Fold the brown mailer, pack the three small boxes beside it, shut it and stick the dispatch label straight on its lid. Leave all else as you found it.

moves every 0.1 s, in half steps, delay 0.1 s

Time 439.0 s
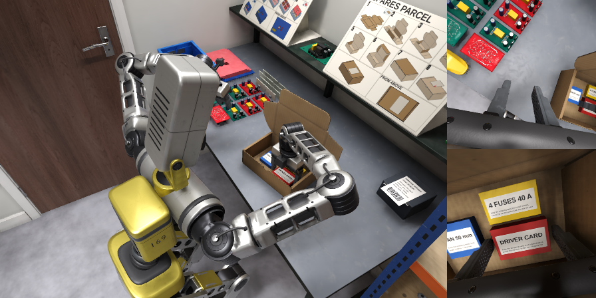C546 R549717424500600500564500423096e562647354 L496677480532591527575492435036e412641490

R500476500
R500434500
R502402499e483456489
R500392500e479454491
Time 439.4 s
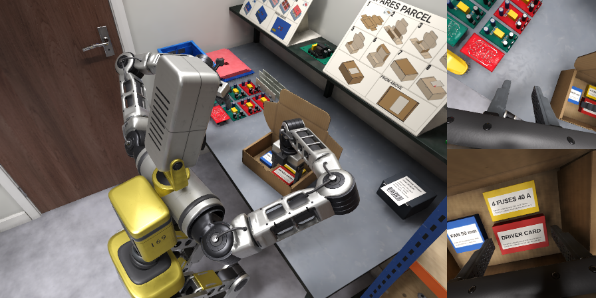C546 R549711424500600500564500423093e561645353 L496677480532591527575492435036e412641490

R497394503502498495460e478454491
R496398506510498488460e475454486
R494400507516500481460e473452480
R492400507518502478460e471454481
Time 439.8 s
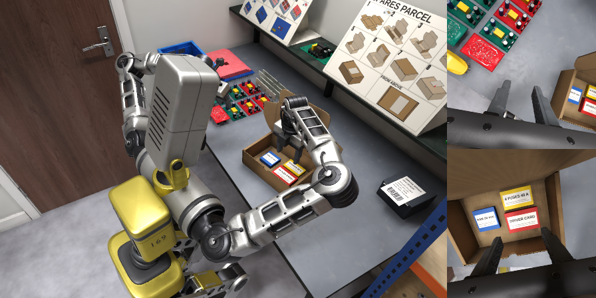C546 R549688424505600504565500424053e557634351 L496677480532591527575492435036e412641490

R496400512516500481462e471458490
R503402518511500485500e470464500
R511406524507500491500e470470516
R518408530e468476533
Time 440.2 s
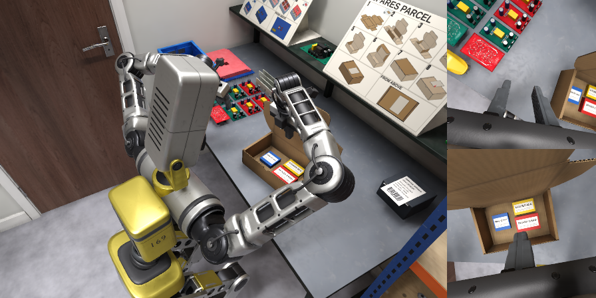C546 R548667427518597515564500423000e550625348 L496677480532591527575492435036e412641490

R524412536e466480547
R530416540
R543438548501500497500
R562474558
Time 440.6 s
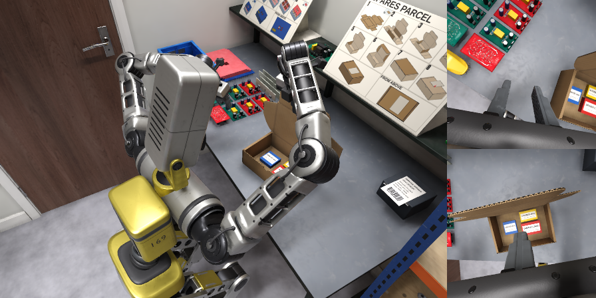C546 R553647434519597516564500424000e543621358 L496677480532591527575492435036e412640490

R559500549501500497500
R531508525
hold
R503500501
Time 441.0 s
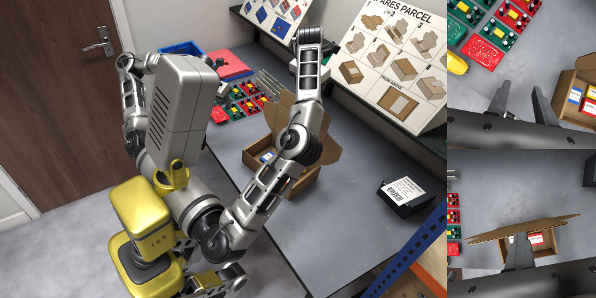C546 R563644443520597517565500424000e539624371 L496677480532591527575492435036e412641490

hold
hold
R501520502
R501534502500498500500
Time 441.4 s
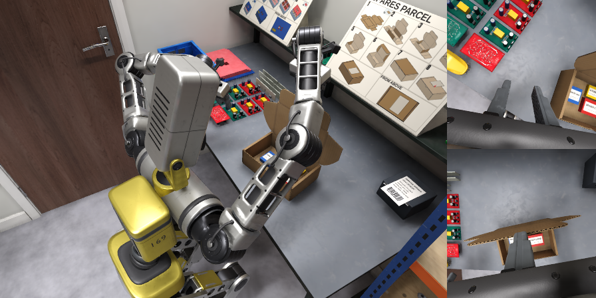C546 R563644443521596517565500424000e539624371 L496677480532591527575492435036e412641490

R501528502
R497510499
R486508490499500503500
R475510479
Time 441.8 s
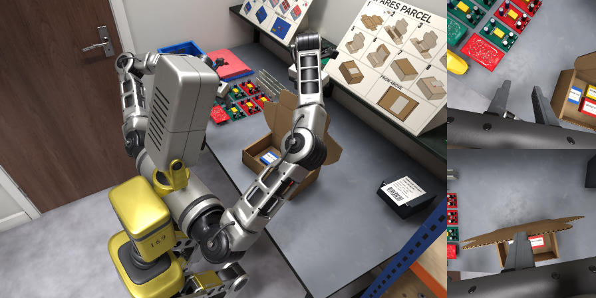C546 R563648443521596518565500424000e542625368 L496677480533591527575492435036e412641490

R467516474
R467520474
R469528475e511494466
R472538476
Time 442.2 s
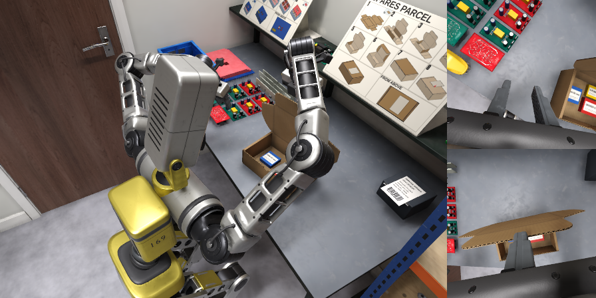C546 R557649438521596518565501424000e544623361 L496677480533591527575492435036e412641490

R475550479
R481564484
R484568487
R485564489
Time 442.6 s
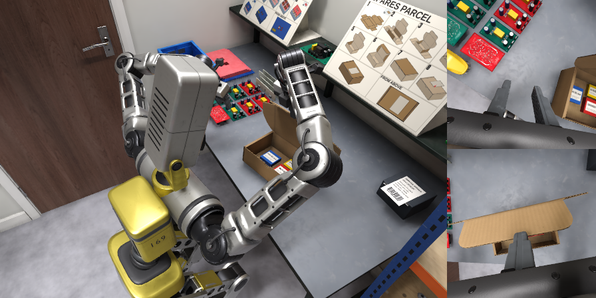C546 R551656433520596518565500424000e546623354 L496677480532591527575492435036e412641490

R493562494
R501560502
R509552507e510512505
R512542510
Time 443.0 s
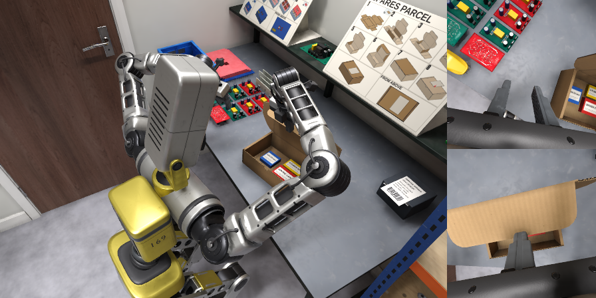C546 R549668432520596517565500424000e551627352 L496677480532591527575492435036e412641490

R507526506498500501500
R503512503
hold
hold
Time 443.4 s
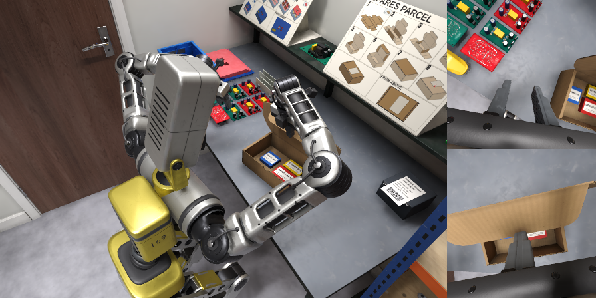C546 R550674433520597517565500424000e551628353 L496677480532591527575492435036e412641490

R494478496
R490454491
R493438494
R503434501
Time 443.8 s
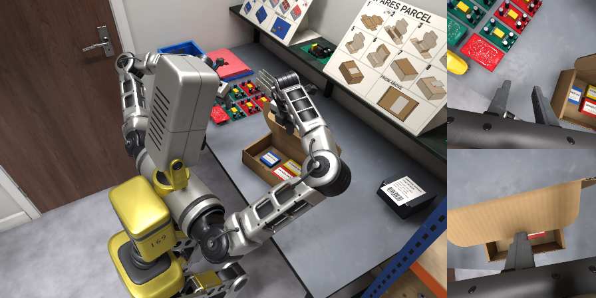C546 R549669432520597517565500424000e550626352 L496677480532591527575492435036e412641490

R512424510
R519422512502502499500 L502500499499498498540
R527448486508514499500e487484483 L513494501495488491540
R533480451515526499500 L525488504489476483540
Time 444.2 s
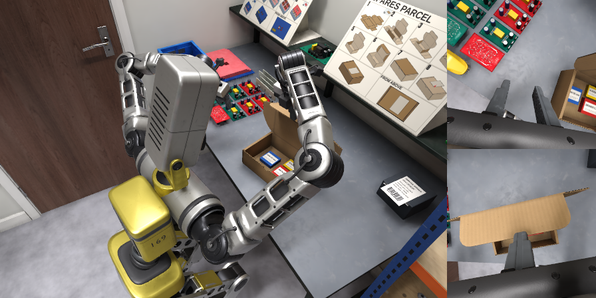C546 R552653433520597517565500424000e546623355 L496677480533591527576492435054e412641490

R539494432517532500500 L532486505486472480524
R537496433517534500500 L532488505486472480500
R535496434516534498500 L530488506485472478500
R535498434516534498500 L530486506485472478500
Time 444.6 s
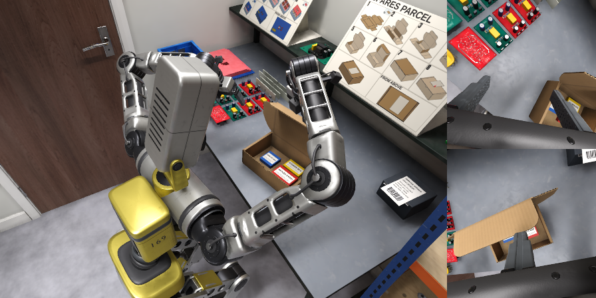C546 R559650421524594523547510412000e549623340 L502674481540588526584476452100e414640491

R538498437517534500500e502510427 L530486506485472478500
R539500445517532500540 L533486507486472480500
R537504461518530502540 L531486508486470480500
R535510479521528505540 L530486506485472478500e507490495
